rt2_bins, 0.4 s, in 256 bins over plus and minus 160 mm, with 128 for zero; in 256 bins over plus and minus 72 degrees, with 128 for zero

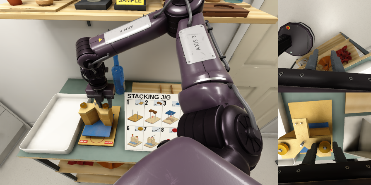R 475 -240 1035, 0 0 -100, -77 -64 0, 38. L 410 250 1032, 0 -1 -100, 100 0 0, 30. Base. Head -49 46. Camera 109 -61 1512, 45 -52 -72, -75 -66 0

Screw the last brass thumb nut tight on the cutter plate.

0 128 128 128 128 128 152 167 128 128 128 128 128 128 185 128 128 128 128 128
